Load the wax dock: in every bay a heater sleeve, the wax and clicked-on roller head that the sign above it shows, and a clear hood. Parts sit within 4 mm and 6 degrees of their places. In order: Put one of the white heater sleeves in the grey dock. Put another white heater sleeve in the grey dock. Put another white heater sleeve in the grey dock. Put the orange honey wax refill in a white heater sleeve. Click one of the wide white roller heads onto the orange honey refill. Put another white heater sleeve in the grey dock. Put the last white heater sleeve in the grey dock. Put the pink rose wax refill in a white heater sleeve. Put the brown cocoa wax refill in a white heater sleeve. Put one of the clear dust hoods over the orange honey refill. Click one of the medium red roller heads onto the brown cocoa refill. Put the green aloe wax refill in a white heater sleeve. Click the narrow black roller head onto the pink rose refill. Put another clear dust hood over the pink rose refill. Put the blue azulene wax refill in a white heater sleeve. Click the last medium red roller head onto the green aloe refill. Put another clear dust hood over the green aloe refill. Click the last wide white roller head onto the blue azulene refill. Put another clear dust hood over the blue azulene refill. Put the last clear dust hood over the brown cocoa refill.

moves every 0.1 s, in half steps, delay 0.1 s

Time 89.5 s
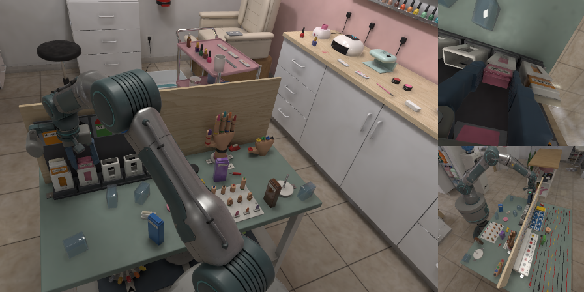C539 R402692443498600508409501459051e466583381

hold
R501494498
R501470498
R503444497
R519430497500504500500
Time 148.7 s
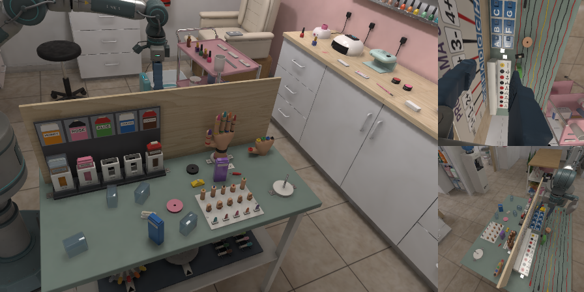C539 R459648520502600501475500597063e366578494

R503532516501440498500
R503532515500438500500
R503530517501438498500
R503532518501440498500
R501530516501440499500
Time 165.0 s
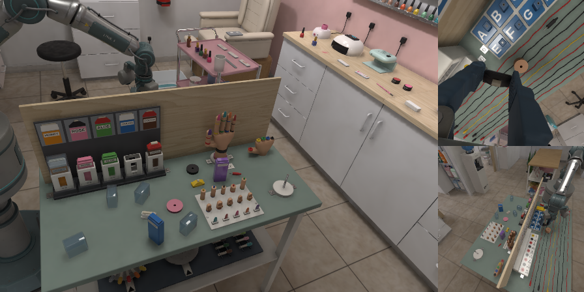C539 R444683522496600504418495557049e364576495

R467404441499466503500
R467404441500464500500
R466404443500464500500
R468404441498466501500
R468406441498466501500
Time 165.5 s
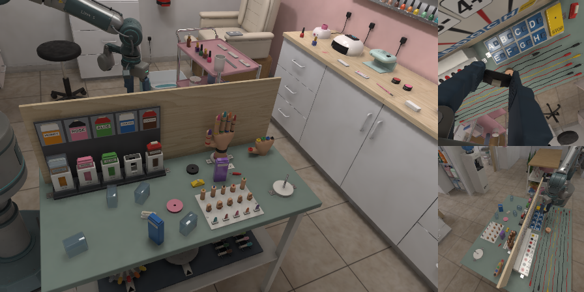C539 R436658507495600503404495528049e351562486

R469408437498466500500
R470412430498466500500
R472420420498468502500
R475434411500472502500
R478450403500474500500
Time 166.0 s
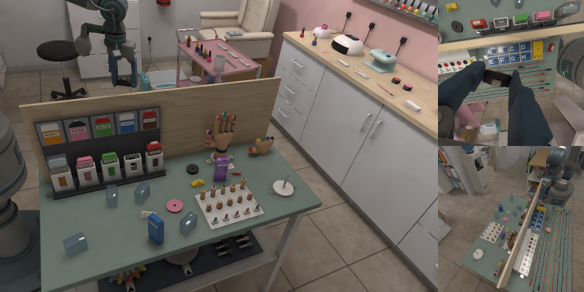C539 R428635489495600500400495498049e339554478

R479470394498478500500
R479490393498480500500
R476520397498482500500
R469546406498484500500
R464568424498486500500
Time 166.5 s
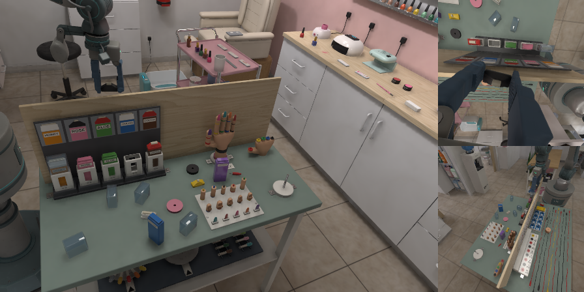C539 R423631462495600499403495478049e333551470

R460582438498488499500
R459592453498490499500
R457596462498490499500
R456598469500490500500
R454598473500490500500
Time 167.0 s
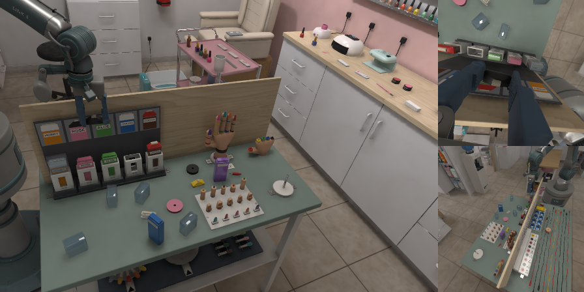C539 R414653446495600498406494467049e331551465

R457598478500490500500
R462594483498492499500
R472576490498494499500
R482552497
R490526498
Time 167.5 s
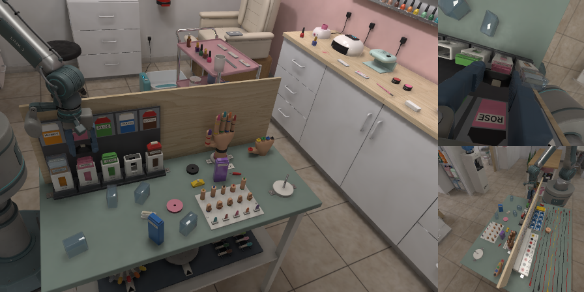C539 R405678440495600498409494460049e336553461

hold
R497498501
hold
hold
hold
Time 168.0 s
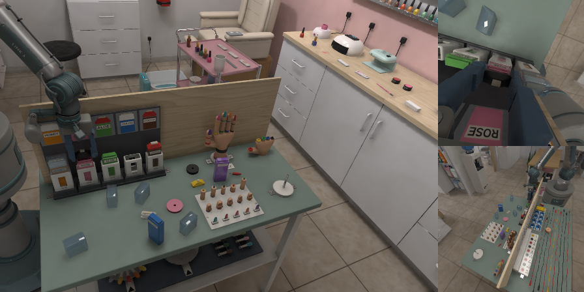C539 R404682440495600497409494459049e338554461

hold
R498498499
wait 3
R499506502
R499512502
R499516502
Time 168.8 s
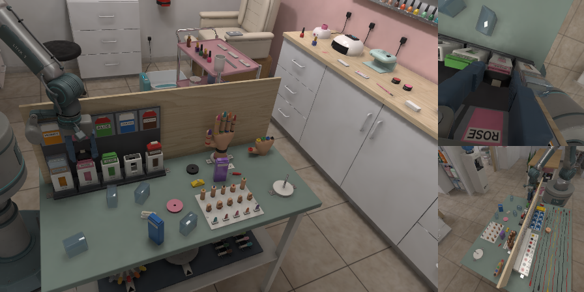C539 R404683440495600497409494459049e338555461

R497512501
R497514501
R497518501
R497522501
R498526499
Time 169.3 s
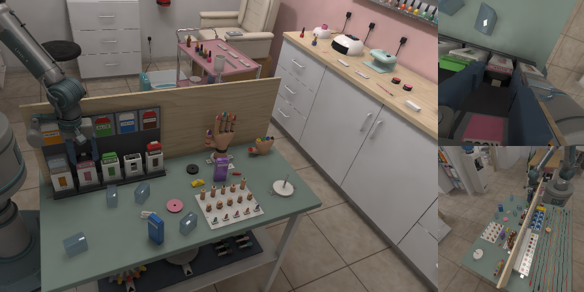C539 R404686440496600498409495459049e340556460

R498528499497500503500
R497522501
R497524501
R497522501
R498514499
R498504499
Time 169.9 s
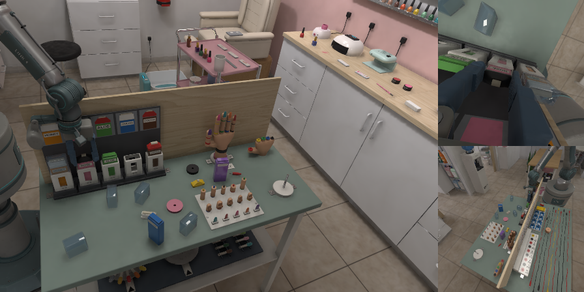C539 R404687440496600498409496459049e341556460

R497496501
R497488501
R496486500
hold
hold
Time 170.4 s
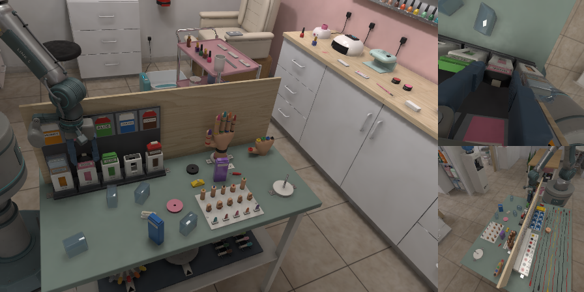C539 R404686440494600497409493459049e341556460

hold
R497502501501500498500
R497506501
R498504499501500498500
R500500500501500498510
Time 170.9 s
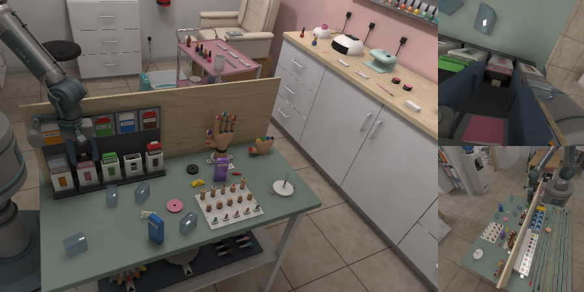C539 R404686440495600497409494459049e341556460

R497496501501500498508
R497496501
hold
R498494499
R496472498
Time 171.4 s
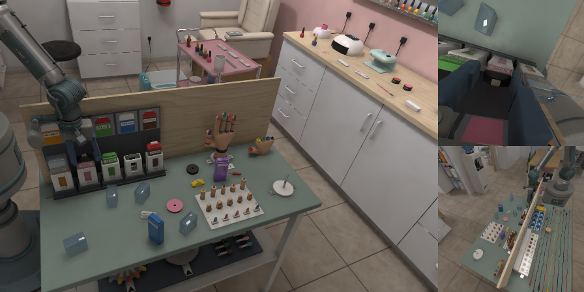C539 R404687440496600497409495459057e340556460

R497446497500504500500
R501442487500520500500
R506460476500536500500
R513484466500550500500
R513500464500558500500
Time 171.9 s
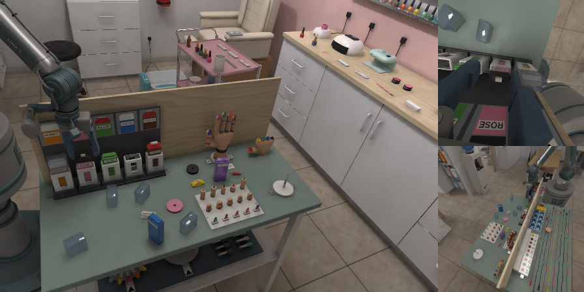C539 R405676437496600498403495476057e336553460

R514508462500562500500
R513508461500562500500
R515508461500560498500
R514508461500560498500
R513508462499560498500
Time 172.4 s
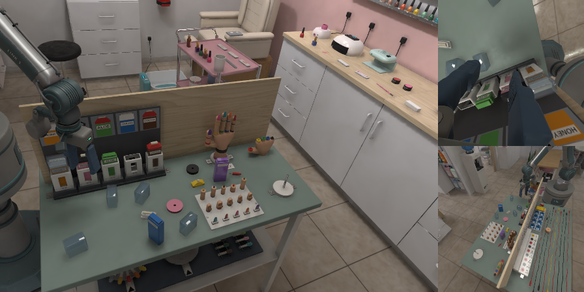C539 R410679427496600501405496531057e341557454

R515508462499562498514
R515510460500562496500
R515512461499560496500
R513512460499560498500
R514510461499560499500
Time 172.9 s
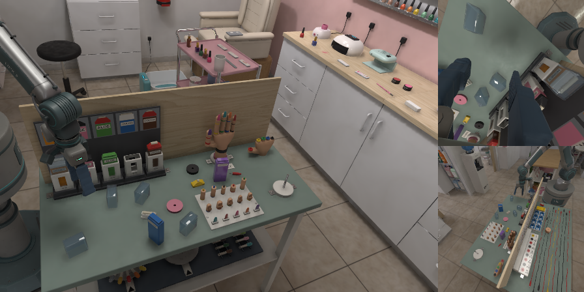C539 R414682416499600503436497577071e345561448

R514510461498560496500
R516510461498560496500
R515510461499562497500
R515512461498562499500
R514512460498560498500
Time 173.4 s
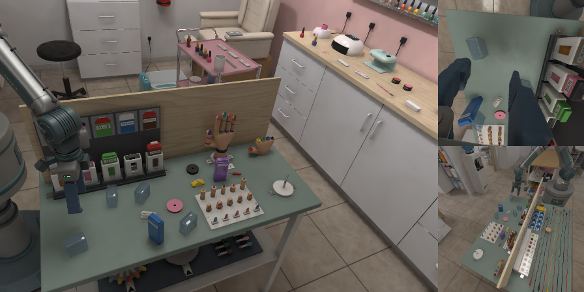C539 R419686405502600502486498599071e348565442

R513512461496560498500
R513512460498562498500
R515514460498562498500
R514514459498560499500
R515512460497560499500
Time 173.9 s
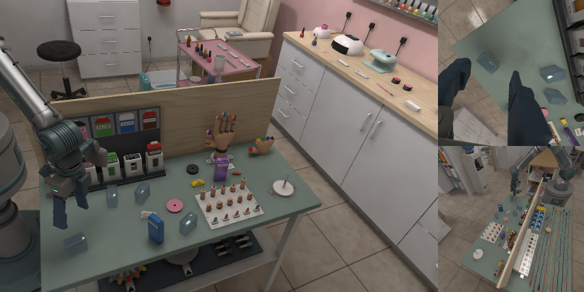C539 R423690395503600499541500591071e353571437

R514516461498560501500
R512522463500556500500
R508532472499540498500
R504534484499524499500
R500524494498510499500
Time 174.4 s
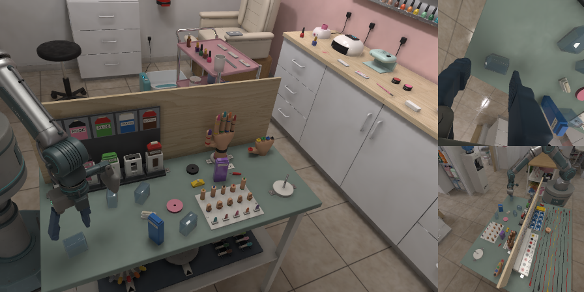C539 R426697386502600498577500564071e357579431

hold
hold
R497496500500500500500
hold
hold
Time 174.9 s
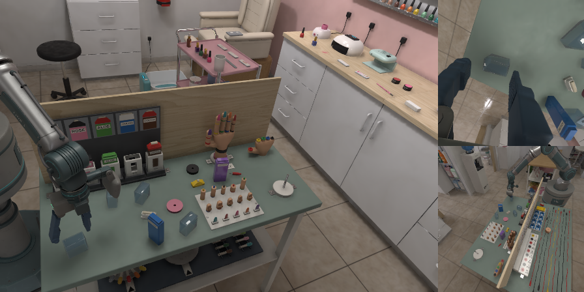C539 R427699385502600497579500561071e359581430

R496518499
R492538497500498500500
R492550497
R496546499
R494534501
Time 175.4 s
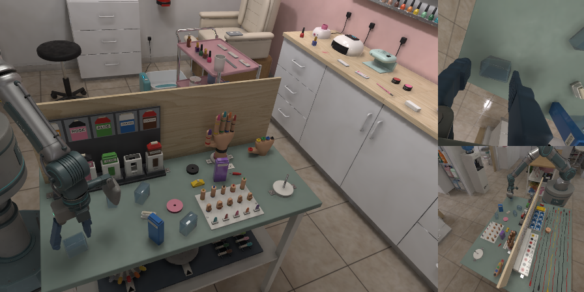C539 R426707385502600497578500562071e361584428

R496520499500500497484
R494506498
R494500498
hold
hold
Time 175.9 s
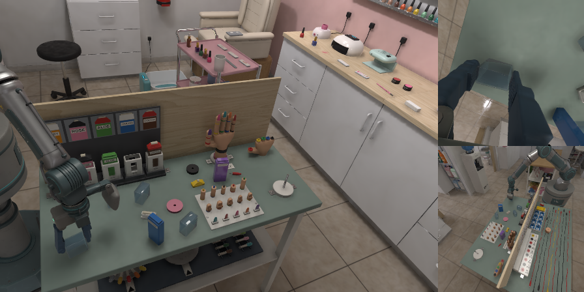C539 R425711384503600497578499562058e362586427

hold
R497496500500500500496
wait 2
R496468502500498500500
R495440506500492500500
R491428518500474500500
R486438533500456500500
R482452540500444500500
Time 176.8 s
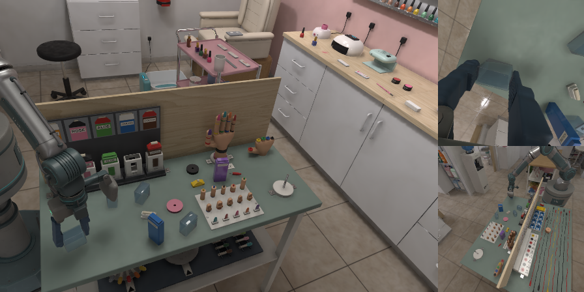C539 R424702386503600497573500568058e358581430

R482462543500440500500
R481468543501440502500
R482468542501440502500
R480466541501440502500
R481466541500440500500
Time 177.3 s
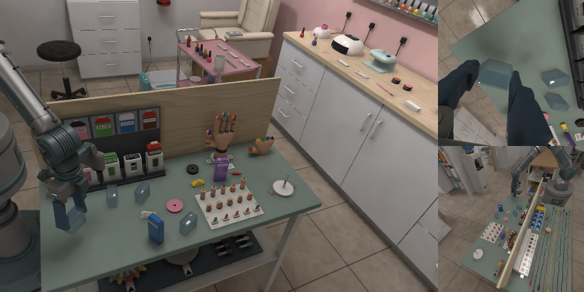C539 R420692396504600499528500596058e352571437

R481468542502442500500
R481468541502442500500
R480470541500440500500
R481470544500440500500
R482470543500440500500
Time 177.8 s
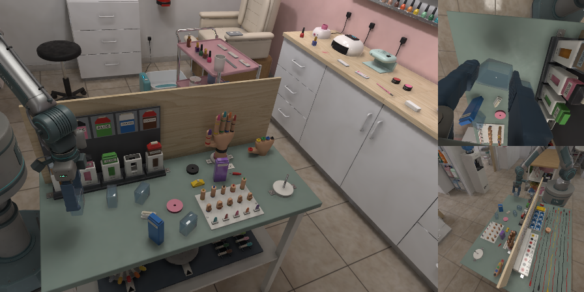C539 R416685407504600501474500597058e346563444

R482470540502440501500
R479470541502440501500
R479470542500440500500
R481470541500440500500
R482470542500440500500
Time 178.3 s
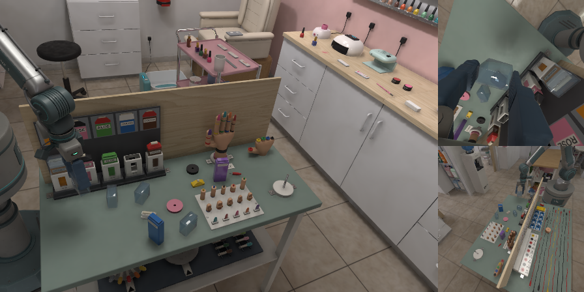C539 R412678418503600503428500569058e340557450

R482472542500440500500
R480472540500442500500
R479472540501442502500
R481472542501440502500
R481474543502440500500
